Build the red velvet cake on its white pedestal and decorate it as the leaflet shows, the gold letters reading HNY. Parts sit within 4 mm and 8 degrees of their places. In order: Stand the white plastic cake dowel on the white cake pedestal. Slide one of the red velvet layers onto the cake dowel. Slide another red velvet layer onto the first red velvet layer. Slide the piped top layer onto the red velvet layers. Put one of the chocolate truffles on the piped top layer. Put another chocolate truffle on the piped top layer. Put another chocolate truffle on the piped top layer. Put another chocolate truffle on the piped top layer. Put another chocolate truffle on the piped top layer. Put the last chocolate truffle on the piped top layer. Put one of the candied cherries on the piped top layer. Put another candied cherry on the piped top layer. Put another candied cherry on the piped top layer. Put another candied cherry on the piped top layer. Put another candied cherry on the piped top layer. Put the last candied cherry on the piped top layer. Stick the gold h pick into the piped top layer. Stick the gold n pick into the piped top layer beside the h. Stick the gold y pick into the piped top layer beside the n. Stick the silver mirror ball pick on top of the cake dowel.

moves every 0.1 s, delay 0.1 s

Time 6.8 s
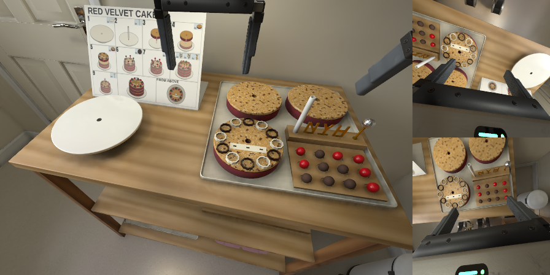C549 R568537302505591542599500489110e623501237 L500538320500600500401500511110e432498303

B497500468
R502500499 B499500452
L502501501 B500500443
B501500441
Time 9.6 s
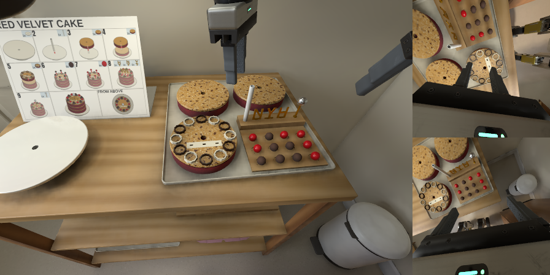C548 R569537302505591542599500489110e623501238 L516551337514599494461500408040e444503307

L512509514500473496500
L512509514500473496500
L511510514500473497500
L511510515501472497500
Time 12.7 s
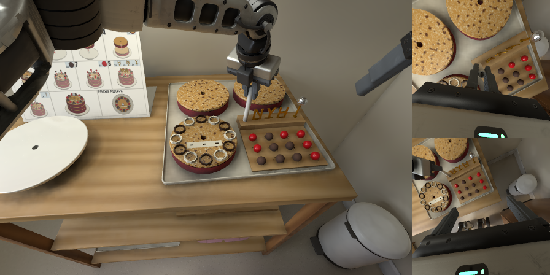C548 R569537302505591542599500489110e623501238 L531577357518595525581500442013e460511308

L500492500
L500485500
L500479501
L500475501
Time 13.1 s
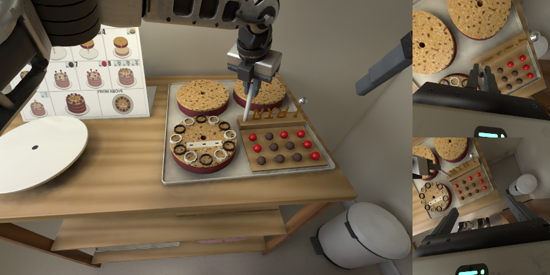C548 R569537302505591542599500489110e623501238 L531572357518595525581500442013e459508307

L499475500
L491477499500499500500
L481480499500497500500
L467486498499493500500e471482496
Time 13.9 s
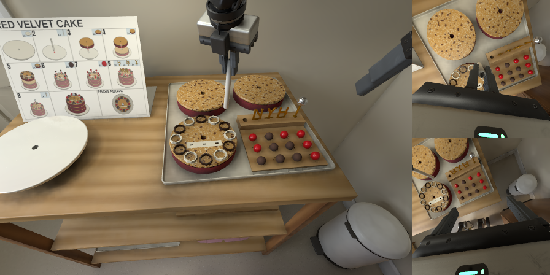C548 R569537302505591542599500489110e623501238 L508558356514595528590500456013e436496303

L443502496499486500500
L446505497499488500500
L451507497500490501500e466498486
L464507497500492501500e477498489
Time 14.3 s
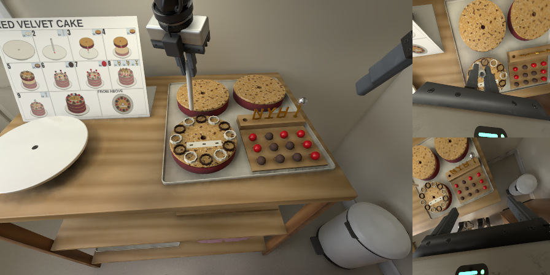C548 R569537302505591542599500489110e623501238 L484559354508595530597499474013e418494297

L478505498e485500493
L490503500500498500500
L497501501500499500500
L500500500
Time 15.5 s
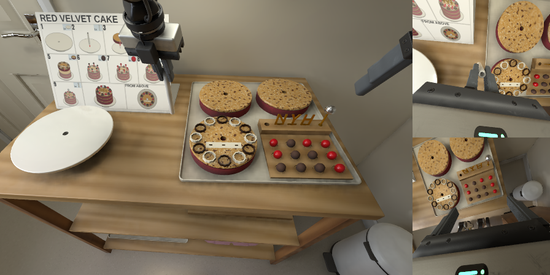C548 R568537303505591542599500489110e623501238 L475561353506595531598500480013e414495295

B500500549
B500500534
B500500516
R502500499 L502500500
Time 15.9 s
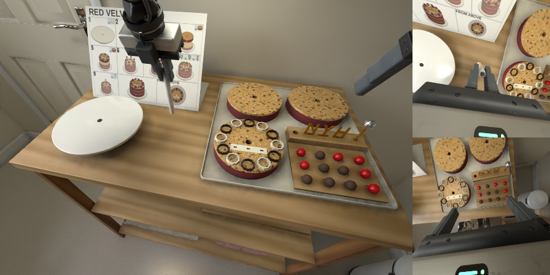C548 R568537303505591542599500489110e623501238 L475561353506595530598500480013e414495295

hold
hold
hold
L492499499500499500500
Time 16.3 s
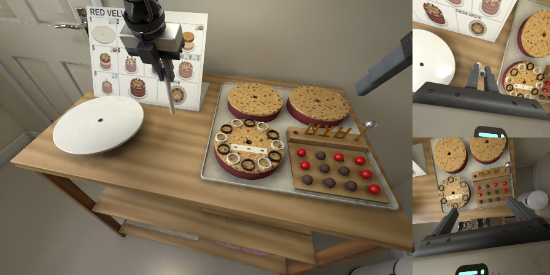C548 R569537302505591542599500489110e623501238 L475561353506595530598500480013e414494296

L482497499500497500500
L466495498500493500500
L454494497500490500500
L446492496500488500500e464511479
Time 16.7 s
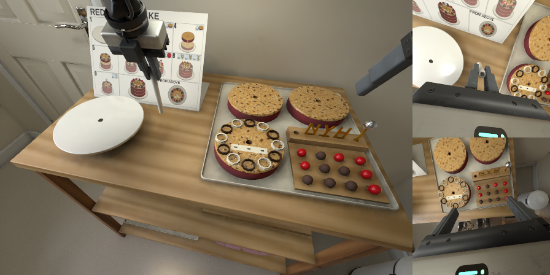C548 R569537302505591542599500489110e623502238 L461559353504595531599500490013e405495290

L442493496499486500500e464515477
L441497496499486500500e466520478
L442502496500487501500e469522478
L446508496500488501500e475519479
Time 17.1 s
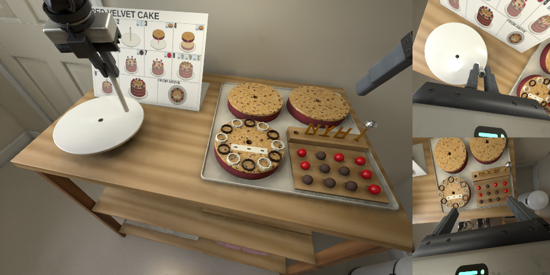C548 R569537302505591542599500489110e623502238 L439558351498595531600499508013e393502282

L452513497500489501500e480520482
L465513498500492501500e485519487
L478510499500495500500e491513492
L491505500
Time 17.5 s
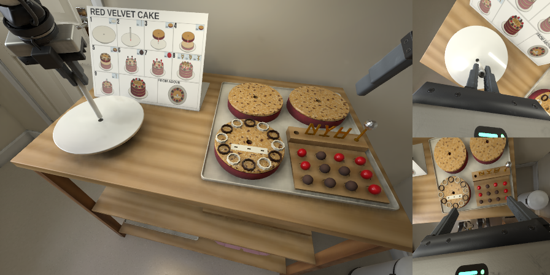C548 R569537302505591542599500489110e623501238 L420563350493595530597500522013e382511274

L498502500
hold
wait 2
L500500501
L500501503
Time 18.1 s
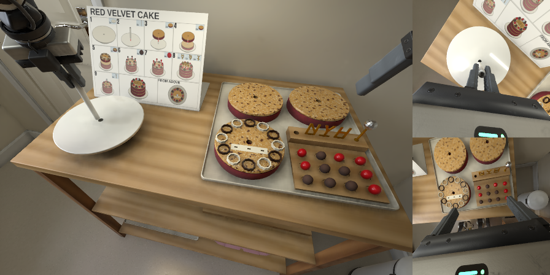C548 R569537302505591542599500489110e623501238 L419563350493595530597500523013e382512273

L500502504
L501503504
L501504503
L500505501
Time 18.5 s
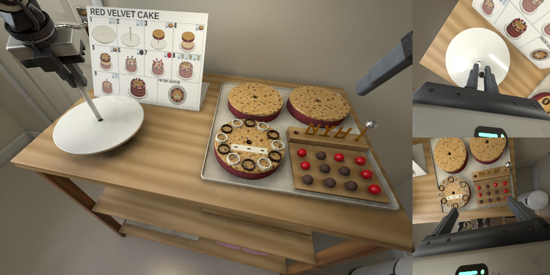C548 R569537302505591542599500489110e623501238 L419564351493595530597500523013e383511274

L500505500
L500505500
L500505500
L500506500
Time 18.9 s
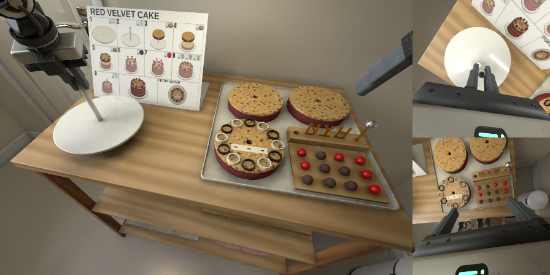C548 R569537302505591542599500489110e623501238 L419567351493595530597500523013e383512275

L500506500
L500506500
L500505500
L500505500
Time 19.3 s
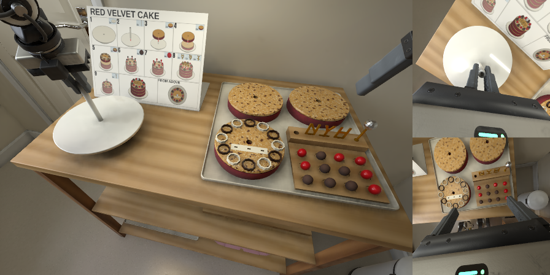C548 R569537302505591542599500489110e623501238 L419569351493595530597500523013e383513275

L500505500
L500505500
L500505500
L500504500
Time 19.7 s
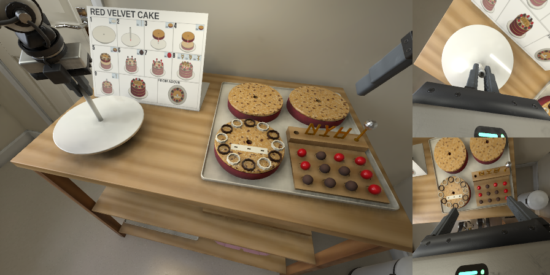C548 R569537302505591542599500489110e623501238 L419572351493595530597500523013e383514275

L500503500
hold
hold
L500500500
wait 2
L500500500500500500524
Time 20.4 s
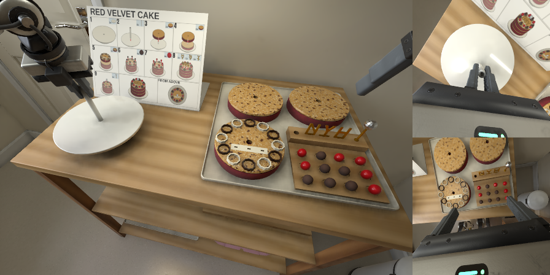C548 R569537302505591542599500489110e623501238 L419573351493595530597500523013e383514275

hold
hold
hold
hold
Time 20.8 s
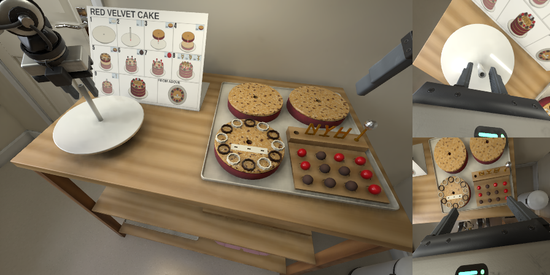C548 R569537302505591542599500489110e623501238 L419573351493595530597500523037e383514275

hold
L500497500
L500491500
R500500501 L501481500
R500499503 L504470501
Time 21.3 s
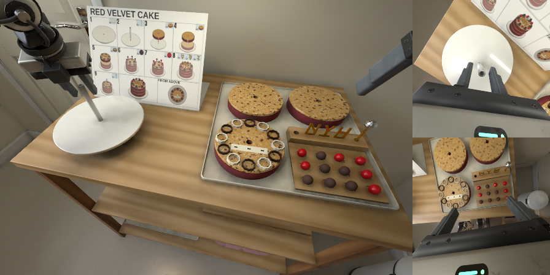C548 R569537303505591542599500489110e623501238 L420568351493595530597500523037e383513275

R499497511501499501500 L513466503501500499500
R498495522502497503500 L526469507502499498500
R497496533503496504500 L539477510504498497500e518481516
R496500541503495505500 L550486512506497496500e522481519
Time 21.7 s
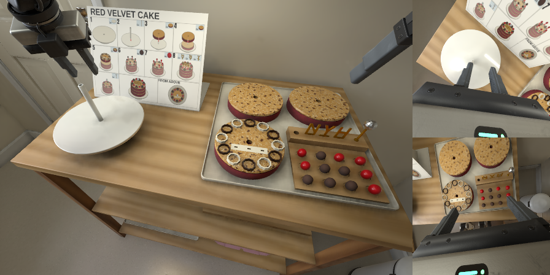C548 R568535312500590544600504492110e622500242 L430555354495594534597496524037e388506279

R495506545504494506500 L555494513507497495500
R495513547504493507500 L556501514507497495500
R495519547505493507500e495505520 L556507514507497495500
R496523546505494506500 L555512514507497495500
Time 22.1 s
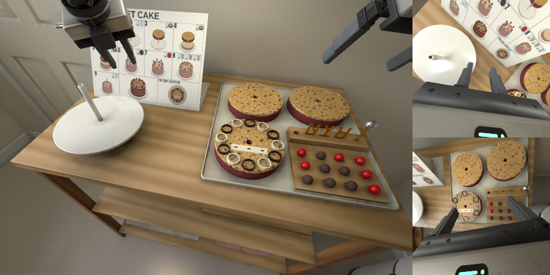C548 R565540332487587548599514502110e619501251 L455555360500590543595487528037e400502290

R496526545504494506460 L554516513507497495531
R495530545504494506460 L553519513508497496500e536500523
R495533544504495506470 L552521513508498496500e539502522
R495534542504495506500 L551523513507498496500
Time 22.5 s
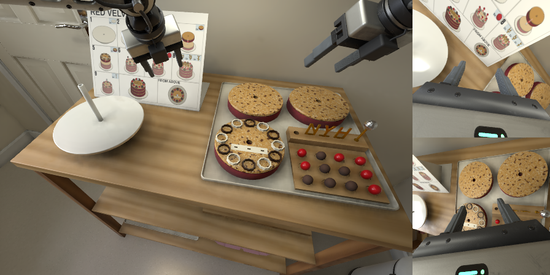C548 R564551349477583550597521511070e617505259 L475562365503585552593479530068e411502298

R495534542504494506500 L550524513507497497500
R496535543504494507500 L550524513508497497500
R496535542504494507500 L550524513508497497500
R495535542504495506500 L550525513508498497500
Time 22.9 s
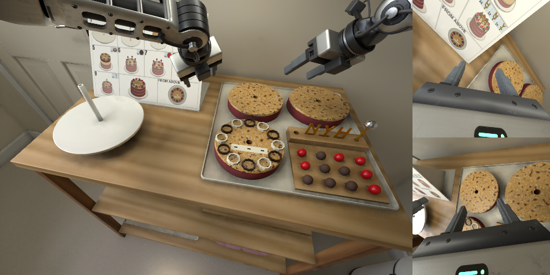C548 R562567368464578552593530520069e611515272 L498572371504579561590471531068e431506307

R495534542504495506500 L548524512508498497500e549519507
R496532540504495506500 L546522512507497498500
R497526532503496505500 L539517510506498498500
R498518523502497503500 L526511507504499499500
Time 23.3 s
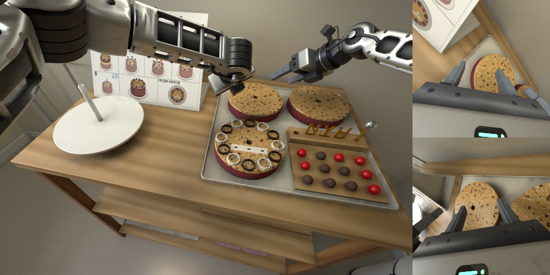C548 R560582386453571552588537529069e596533287 L521583376505572569588464531068e456518310

R498510513 L513505505503499500500
L505502502
hold
R500500500
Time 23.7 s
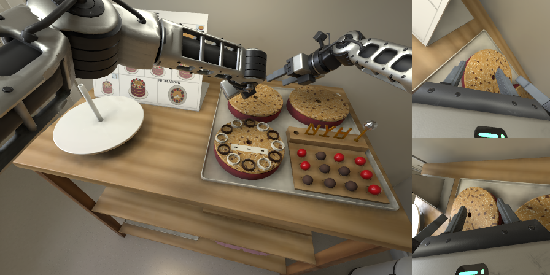C548 R559585390451570552587538531069e592537290 L525585377504570571587463531068e461521310

hold
hold
R499504500 L500503501
R499508500 L500508501
R499514500 L501514501
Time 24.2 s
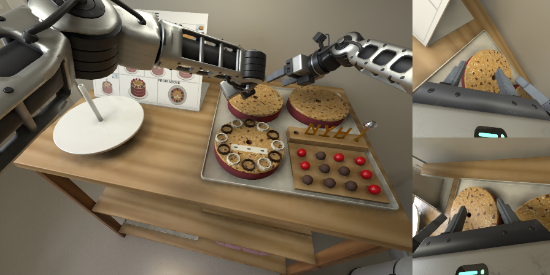C548 R559586390452570552587537531069e592537290 L525586378504570571587463531068e461521310

R499517500 L501517502
R499518500 L502518501
R498515499 L503515501
R495510498 L505510501
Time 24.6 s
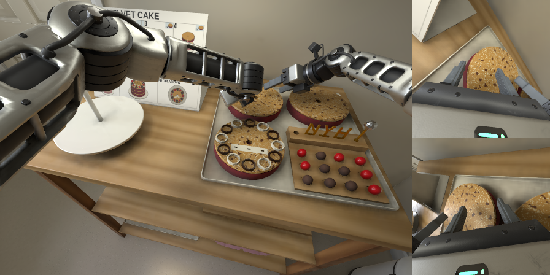C548 R559594390451570552587537531069e590541290 L526594378504570571587463531068e464527310

R493505498501500500500 L507505502
R493502497 L508502502
R492501497 L507500503
R491500497 L509500502
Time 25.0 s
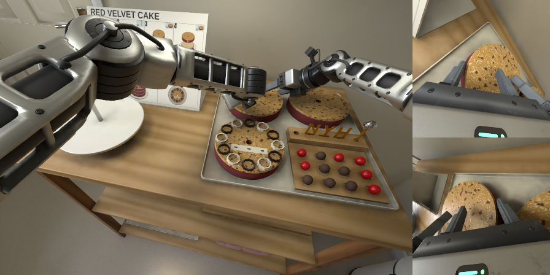C548 R557595389453570554588536531070e591542290 L527595379503570571588464532070e467529309

R490500497 L509500501
L508500501
hold
R491499498 L507499500
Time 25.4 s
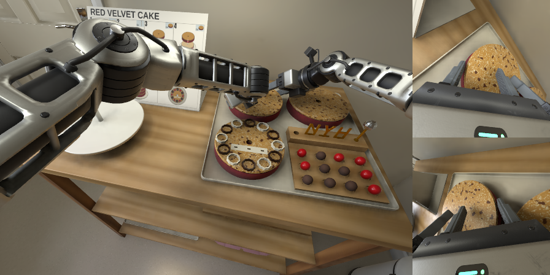C548 R557595389454570554589535530070e592541289 L528595380502570571588465532070e468530309

R491497498 L506497500
R492494498 L506494500
R492492498 L506491500
R492492498 L505491500
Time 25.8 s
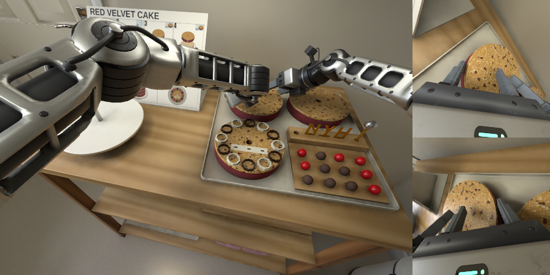C548 R557594389453570554588536530070e592540289 L528594380502571571588465532070e468529308

R492494498 L505493500
hold
hold
hold
R492494499 L505493500
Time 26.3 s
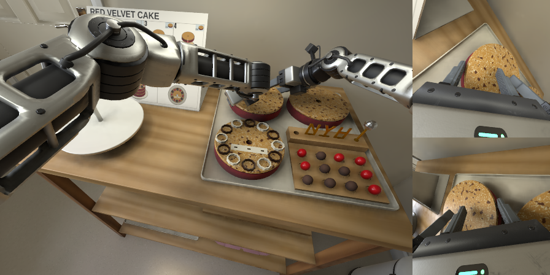C548 R556593389453570553588536530070e592540289 L529593380503571571588464532070e468528309

R491489498 L505488500
R490482497 L504481500
R488477495499499502500 L502476499
R483473493499500502500 L498472496501503498500
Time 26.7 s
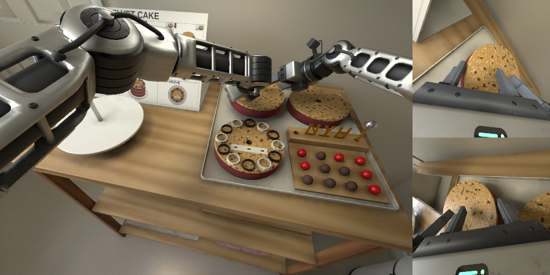C549 R556587388454571554589536530070e594536288 L528587380502571571588465532070e466525309

R477471491500500502500 L493470493e480475502
R473470488500501503500 L487469492501504498500e475471501
R471471485499502503500e505473496 L484471491501505498500e470473500
R468473484499502502500 L482473489501505497500e466477499
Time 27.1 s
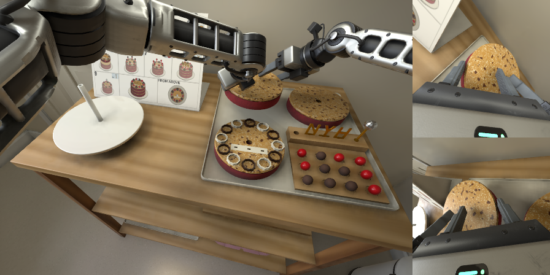C548 R548575384456570555590536526070e597526287 L520575376505570571589465529070e455513310

R467475484500502502500 L481474489500505497500
R466478483500502502500 L479476488500505498500
R466479482499502502500 L478478487501505498500
R465481482499502502500 L477480487501506498500
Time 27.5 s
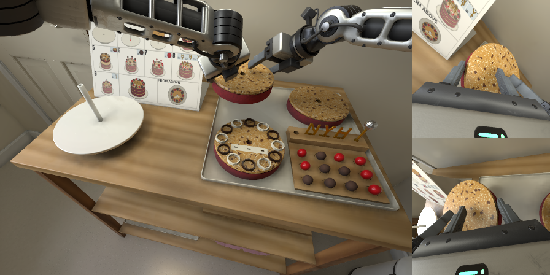C548 R539567379459571557591535522070e597517285 L510568372509571570590465525070e444507309

R464482482500503503500 L476481487501506498500
R464483481500503503500 L476482487501505498500
R464483481500503502500 L476482487501505498500e465489486
R465484482500503502500 L478483487500506498500e467490485
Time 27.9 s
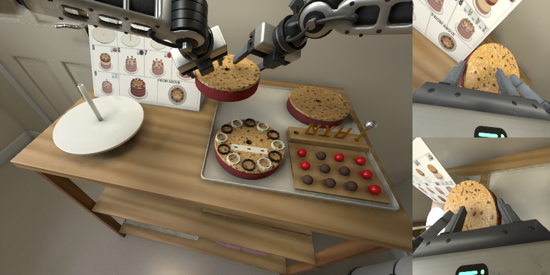C548 R525560371462571560592536515070e591503285 L496560366513571570592464518070e424501303

R468485483500502502500 L480484488500506498500
R474488487500501502500 L486488490501504498500
R481491491 L493491493501503498500
R488494495 L500494497
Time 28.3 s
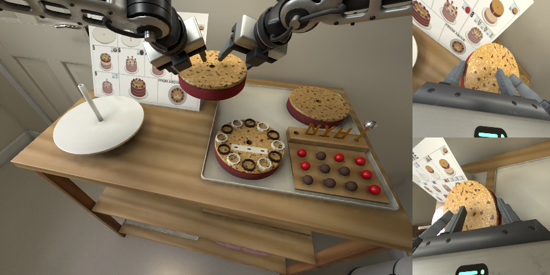C548 R517556366465571561593536512070e586496284 L488556362517571569592464514070e414500298

hold
R493497498
hold
B500500501
B500500510
B500500527
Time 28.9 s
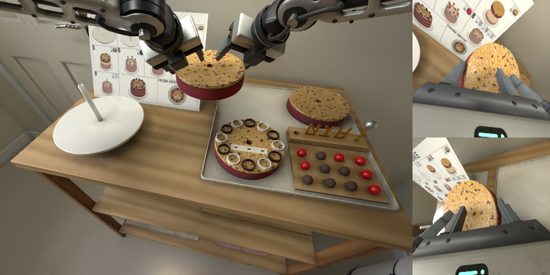C548 R516556365465571561593536512070e585496285 L487556362517571569592464514070e412500297

R491497498 L504496499 B500500545
L503497499 B500500556
L504497498 B500500559
L505497498 B500500555
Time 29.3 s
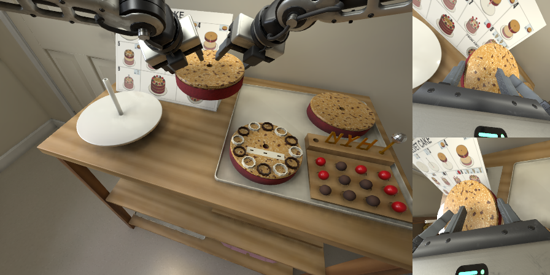C549 R516556365465571561593536512070e585496284 L487556362517571569592464514070e413500297

B500500545
L506496499 B500500529
L507496499
R496497499 L508496499
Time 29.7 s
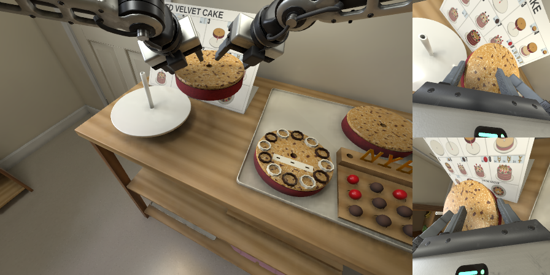C548 R516556365465571561593536512070e586496284 L487556362517571569592464514070e413500298

hold
hold
hold
R489493498 L502494500
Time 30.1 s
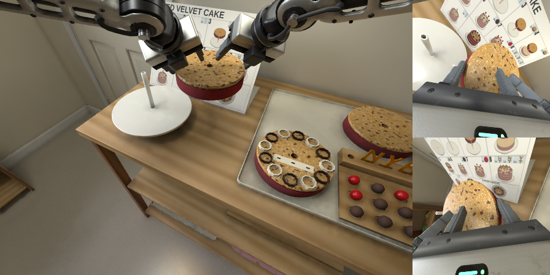C548 R516556365465571561593536512070e586496284 L487556362517571569592464514070e413500298

R485489499 L497489500
R476484500501500502500 L489483501
R470480500 L482480502501502498500
R464479501 L477480503
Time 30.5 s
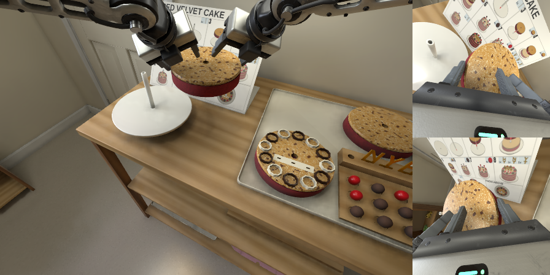C548 R512553366465571562593536511070e582494285 L483553362517571568592465514070e409499295

R462481502 L475481503501503498500
R460485501500500503500 L473484503e476503482
R459488501 L471487503e477504481
R458491501 L470491503501502498500e477508482
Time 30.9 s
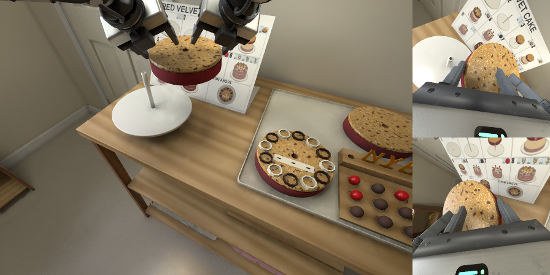C548 R499546367466571562593536510070e572493287 L470546364518571568593465513070e399500288

R458495501500499502500 L470495504e478511483
R458499502500500502500 L471499504501502498500e480512484
R459503501 L471502504501503498500
R461507500 L473506503
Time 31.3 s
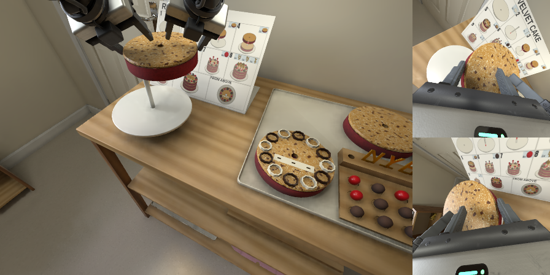C548 R484545369467571562593536509070e558494290 L455545365519571568593464512070e390504281

R464509500501500502500 L477509502
R472508500 L485508502
R480505499 L493504501
R487501498 L500500500
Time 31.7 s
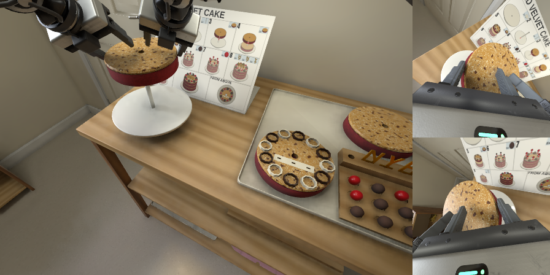C548 R472550370468571563593535508070e546498292 L443550367519571568593464511070e384510276

hold
R493498497
hold
hold
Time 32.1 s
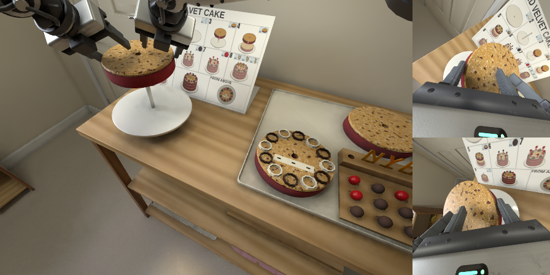C548 R470551370468571563593535508070e545499292 L441551367519571568593464511070e383511275

R494498498 L507497499
R494500498 L507499499
R494502498 L507501500
R494503497 L506502500500502498500
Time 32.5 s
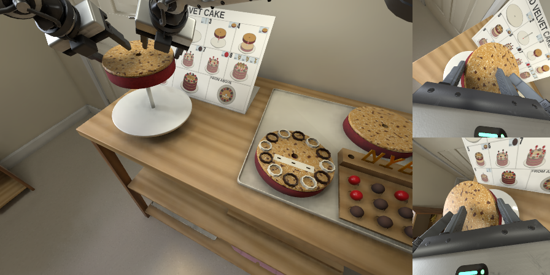C548 R470551370468571563593535508070e545500292 L442551367519571568593464511070e383511275

R493504497499498503500 L506502499
R494504498 L507503499
R494504498500499502500 L507504499
R494504497 L507503499
